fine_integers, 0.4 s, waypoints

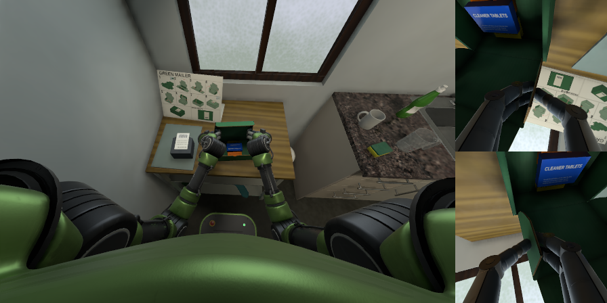R 593 -113 164, 73 30 -61, -23 96 19, 0, tips 0 -7 144, 12 9 147, -12 7 146. L 581 95 164, 76 -21 -61, 12 98 -18, 0, tips 0 11 143, 12 -3 145, -12 -7 145. Base. Camera 96 3 864, 47 2 -88, 4 -100 0
59308,-11285,16403,-1594,22481,3387,0,0,-723,14440,1151,862,14659,-1151,728,14581,58063,9508,16430,327,22436,-2718,0,0,1065,14346,1152,-255,14465,-1151,-694,14486,0,0,0

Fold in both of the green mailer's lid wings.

56978,-10829,14329,-990,19551,3187,0,0,615,13831,1152,-541,13958,-1152,109,14274,55819,8867,14311,-143,19495,-2454,0,0,-165,13810,1151,694,14045,-1152,-134,14231,3,4,2
